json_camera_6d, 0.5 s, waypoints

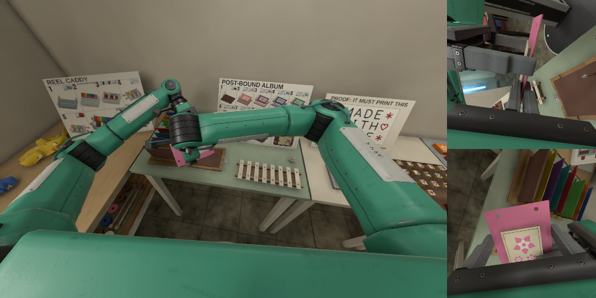R -134 1 547, -22 19 96, -38 -92 10, 99. L -100 -45 569, 49 87 -8, -21 20 96, 5. Camera 1391, 0 -64 -77
{"right": {"position": [-0.134, 0.001, 0.547], "rotation": [-0.899, 0.339, -0.276, -0.377, -0.921, 0.097], "gripper": 0.099}, "left": {"position": [-0.100, -0.045, 0.569], "rotation": [-0.847, 0.449, -0.286, -0.215, 0.204, 0.955], "gripper": 0.005}}

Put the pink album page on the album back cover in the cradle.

{"right": {"position": [-0.134, 0.001, 0.547], "rotation": [-0.896, 0.346, -0.279, -0.386, -0.917, 0.103], "gripper": 0.094}, "left": {"position": [-0.100, -0.045, 0.569], "rotation": [-0.844, 0.454, -0.285, -0.214, 0.202, 0.956], "gripper": 0.018}}
